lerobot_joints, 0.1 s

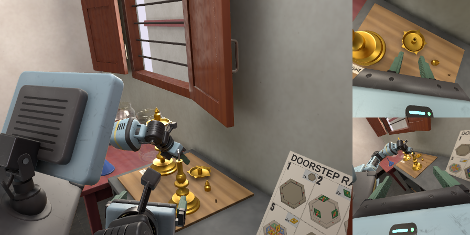R joints 102 36 -24 130 -83 68 18, 405 -57 361, 20 94 -28, 96 -24 -11, 110. L joints 120 85 -80 109 -120 77 62, 533 557 119, 49 35 -80, 59 -81 0, 40. Torso joints 297. Base. Camera 420 -587 718, 9 94 -34, 99 -12 -9
{"right_j1.pos": 102.0, "right_j2.pos": 36.4, "right_j3.pos": -24.3, "right_j4.pos": 129.8, "right_j5.pos": -83.3, "right_j6.pos": 68.0, "right_j7.pos": 17.6, "right_grip.pos": 100, "left_j1.pos": 120.5, "left_j2.pos": 84.9, "left_j3.pos": -80.3, "left_j4.pos": 108.9, "left_j5.pos": -120.3, "left_j6.pos": 77.5, "left_j7.pos": 62.0, "left_grip.pos": 37, "t1.pos": 297.1, "forward.pos": 0.0, "left.pos": 0.0, "turn_left.pos": 0.0}

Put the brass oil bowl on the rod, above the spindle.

{"right_j1.pos": 102.3, "right_j2.pos": 36.5, "right_j3.pos": -24.3, "right_j4.pos": 129.8, "right_j5.pos": -83.2, "right_j6.pos": 67.9, "right_j7.pos": 17.6, "right_grip.pos": 100, "left_j1.pos": 126.1, "left_j2.pos": 77.5, "left_j3.pos": -89.5, "left_j4.pos": 97.5, "left_j5.pos": -122.2, "left_j6.pos": 76.0, "left_j7.pos": 65.6, "left_grip.pos": 37, "t1.pos": 295.9, "forward.pos": 0.0, "left.pos": 0.0, "turn_left.pos": 0.0}
